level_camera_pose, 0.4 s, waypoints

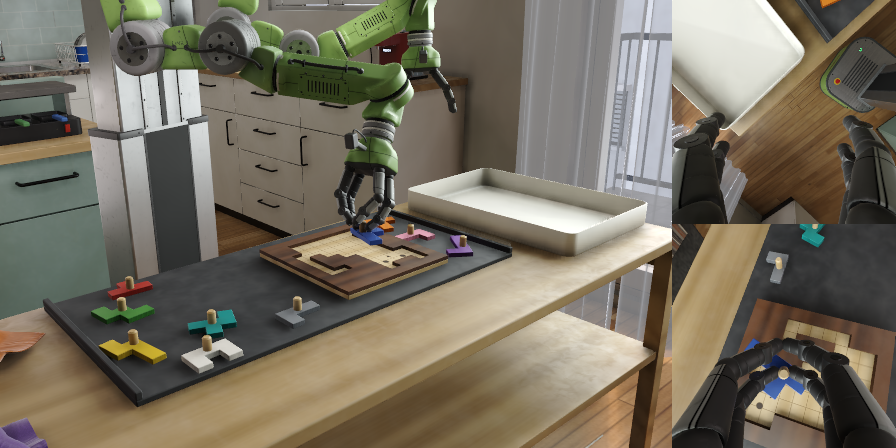R 31 380 1138, -24 86 -44, -84 5 55, 0, tips 18 -7 146, 18 5 146, -18 12 147, -18 -13 146. L 205 268 1656, 3 99 -12, -100 4 6, 126, tips 18 74 147, 18 -74 147, -18 -74 147, -18 74 147. Base. Camera 484, -1 32 95, 100 2 0
R508595535476586456416505555000t500500500i500500500m500500500r500500500 L551567664503599488400504506126t500500500i500500500m500500500r500500500 B500500500

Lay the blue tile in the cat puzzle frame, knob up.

R513596536489586451405505530000t500502499i500497499m500494498r500506498 L551567664503599489400504506126
